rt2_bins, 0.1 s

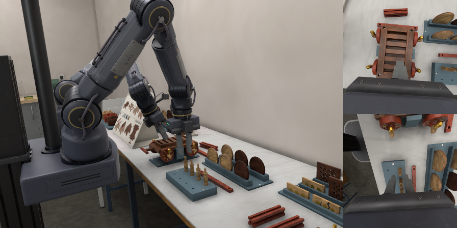R 394 -186 107, 0 0 -100, 100 -1 0, 22. L 401 3 114, 41 -1 -91, -1 -100 0, 0. Base. Camera -44 -1048 440, 41 89 -20, 90 -43 -8

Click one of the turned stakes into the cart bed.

0 128 128 128 128 128 128 203 128 128 128 128 128 128 254 128 128 128
